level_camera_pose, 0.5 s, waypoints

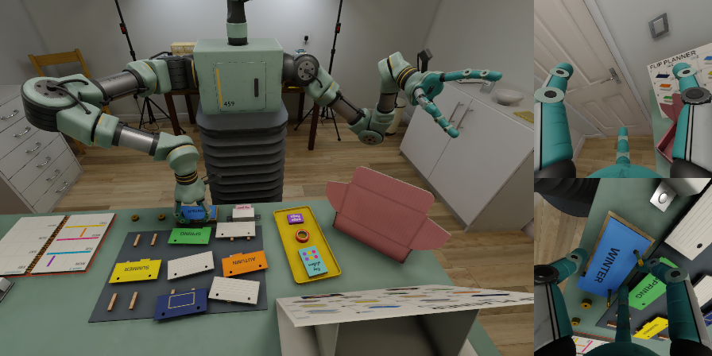R -223 600 526, 0 100 -4, 7 -4 -100, 66, tips 0 -63 146, 26 16 147, -26 16 148. L 442 233 534, 29 7 -96, -95 -7 -29, 142, tips 0 82 147, 71 -41 147, -71 -41 147. Base. Camera 627, 1 64 77, 100 -1 0
R444650381500600496507496400066t500500500i500500500m500500500 L610558383529507404405493471142t500500500i500500500m500500500 B500500500

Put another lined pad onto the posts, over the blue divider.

R446641380500600496507496400066i501499499m500499499
